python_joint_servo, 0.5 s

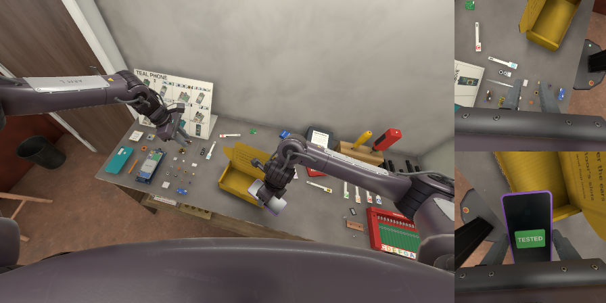R joints 43 42 -72 105 -82 -36 99, 359 -151 933, 0 0 -100, 72 -69 0, 72. L joints 96 37 -126 80 -41 29 45, 549 164 1028, -4 -42 -91, -100 9 0, 29. Torso joints 914. Base. Head 0 57. Camera 126 0 1611, 54 0 -84, 0 -100 0
right.servo_j([0.752, 0.732, -1.265, 1.833, -1.436, -0.635, 1.726])
right.gripper.move(0.072)
left.servo_j([1.683, 0.650, -2.202, 1.390, -0.718, 0.512, 0.785])
left.gripper.move(0.029)
torso.move(0.914)
base.move(0.000, 0.000, 0.000)
head.move(0.000, 1.000)

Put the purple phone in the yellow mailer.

right.servo_j([0.752, 0.733, -1.265, 1.835, -1.437, -0.635, 1.728])
right.gripper.move(0.069)
left.servo_j([1.683, 0.651, -2.202, 1.392, -0.718, 0.511, 0.785])
base.move(0.012, -0.049, 0.242)
head.move(0.002, 1.000)
